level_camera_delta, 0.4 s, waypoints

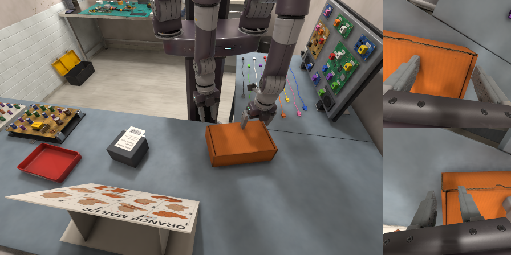R 60 540 537, 10 98 -19, 95 -4 30, 40. L 258 559 515, 3 99 14, 99 -5 14, 94. Base. Camera 659, -1 75 66, 100 2 0

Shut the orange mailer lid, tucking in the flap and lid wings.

R435477460491454514500 L500507499500499498499 B500500500
